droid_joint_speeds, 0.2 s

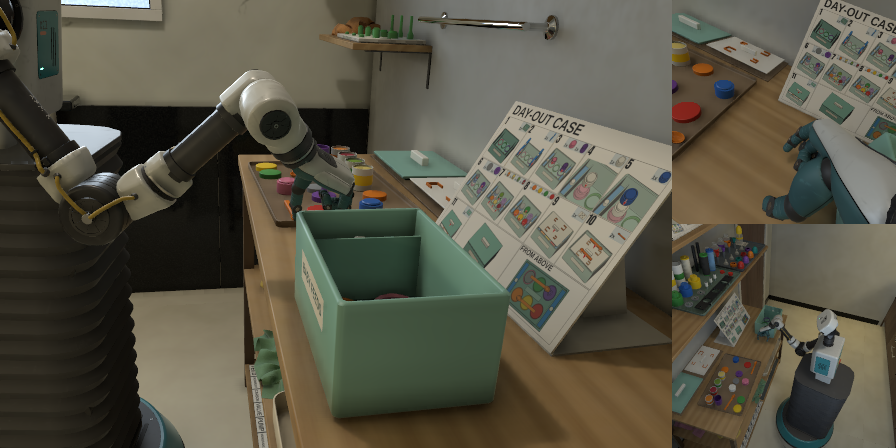R joints 34 3 104 27 -98 4, 565 -152 871, -9 33 -94, 97 26 0, 42, tips 15 8 124, 15 86 125, 7 43 74, -10 40 66, -21 39 60. Torso joints 274. Base. Camera 534 -1078 1186, 6 94 -34, 100 -4 4

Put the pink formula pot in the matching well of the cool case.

[0.00, 0.01, 0.00, 0.01, 0.01, 0.00, 0.56, 0.000, 0.000, 0.000, 0.000, 0.000, 0.000, 0.000, 0.000, 0.000, 0.000, 0.000, 0.000, 0.000, 0.000, 0.000, 0.000, -0.042, 0.125, 0.43]
